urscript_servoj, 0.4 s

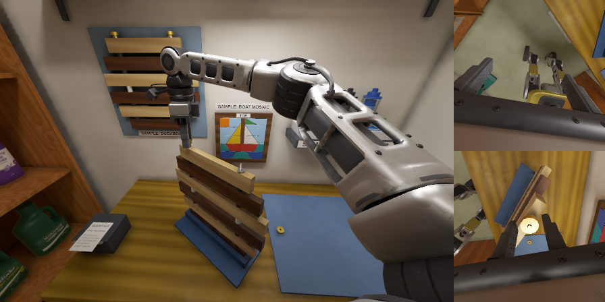R joints 113 24 -101 61 109 -98 -26, 551 -177 378, 0 0 -100, 88 -47 0, 40. L joints 128 55 -89 113 -56 109 -116, 330 219 446, 0 0 -100, 0 -100 0, 110. Torso joints 479. Base. Head -32 29. Camera 117 -48 579, 74 -47 -48, -53 -85 0
servoj([1.9689, 0.4273, -1.7691, 1.0616, 1.8986, -1.7187, -0.4590]) # right
rq_move(163) # right
servoj([2.2328, 0.9539, -1.5604, 1.9692, -0.9798, 1.9088, -2.0194]) # left
rq_move(0) # left
set_torso([0.479])
set_base([0.000, 0.000, 0.0000])
set_head([-0.5596, 0.5001])

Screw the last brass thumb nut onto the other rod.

servoj([2.0071, 0.4583, -1.7489, 1.0639, 1.9030, -1.7721, -0.4769]) # right
servoj([2.2336, 0.9513, -1.5602, 1.9693, -0.9787, 1.9084, -2.0168]) # left
set_base([0.000, 0.000, -0.0003])
